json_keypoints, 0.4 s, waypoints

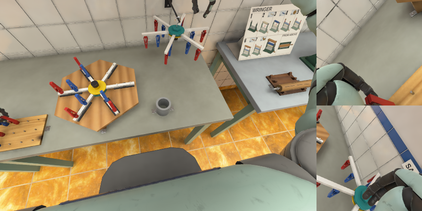R 581 -264 352, 0 0 -100, 82 57 0, 26, tips 13 20 105, 18 59 105, 3 59 105. L 440 590 72, 0 0 -100, -100 0 0, 1, tips 13 -29 104, 15 -48 105, 6 -37 53. Base. Camera 106 -12 588, 47 -11 -88, -19 -98 2
{"right": {"points": [580.3, -264.2, 472.0, 561.6, -277.5, 352.0, 599.5, -251.3, 352.1], "thumb": [12.7, 20.0, 104.7], "index": [17.7, 58.7, 105.0], "middle": [3.1, 58.7, 105.5]}, "left": {"points": [440.5, 590.5, 191.7, 429.8, 590.3, 71.7, 451.2, 590.3, 71.7], "thumb": [12.7, -28.5, 104.1], "index": [15.0, -47.6, 105.2], "middle": [5.6, -37.4, 53.4]}, "base": [0.0, 0.0, 0.000]}

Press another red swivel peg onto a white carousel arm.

{"right": {"points": [580.1, -264.3, 472.1, 561.5, -277.5, 352.1, 599.3, -251.4, 352.1], "thumb": [12.9, 20.4, 104.7], "index": [17.7, 58.8, 105.0], "middle": [3.2, 58.8, 105.5]}, "left": {"points": [441.2, 586.8, 208.5, 431.1, 586.6, 88.6, 451.1, 586.6, 88.5], "thumb": [15.7, -42.5, 100.1], "index": [16.2, -34.4, 99.6], "middle": [5.6, -37.4, 53.2]}}
